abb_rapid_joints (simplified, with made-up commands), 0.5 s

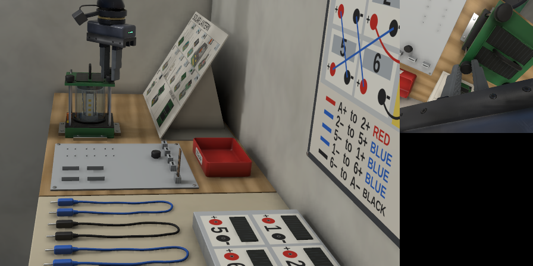R joints 3 32 93 0 55 130, 487 -24 958, 0 0 -100, -73 68 0, 21. Torso joints 520. Base. Camera 425 -1413 1283, 19 93 -31, 98 -18 7
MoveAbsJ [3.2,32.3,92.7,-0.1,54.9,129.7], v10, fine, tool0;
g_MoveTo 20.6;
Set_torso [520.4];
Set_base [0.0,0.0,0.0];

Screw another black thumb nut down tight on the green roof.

MoveAbsJ [3.3,32.3,92.8,-0.1,54.9,161.6], v10, fine, tool0;
g_MoveTo 35.6;
